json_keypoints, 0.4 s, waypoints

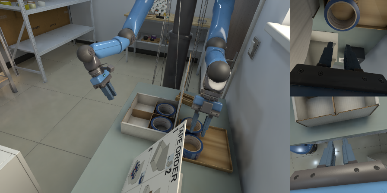R 656 -233 103, 0 50 -87, 100 0 0, 22. L 800 168 146, 48 -10 -87, 13 99 -4, 30. Base. Camera 1283 68 607, -79 -17 -59, -26 96 7
{"right": {"points": [655.4, -293.2, 207.4, 634.6, -233.4, 103.4, 676.5, -233.4, 103.5]}, "left": {"points": [742.6, 179.2, 250.3, 803.5, 192.5, 144.8, 796.8, 142.9, 146.6]}, "base": [0.0, 0.0, 0.000]}

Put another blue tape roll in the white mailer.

{"right": {"points": [655.6, -293.2, 207.4, 634.7, -233.5, 103.3, 676.6, -233.5, 103.3]}, "left": {"points": [720.2, 178.1, 195.7, 786.5, 192.2, 93.6, 778.3, 142.9, 93.7]}, "base": [0.0, 0.2, 0.000]}
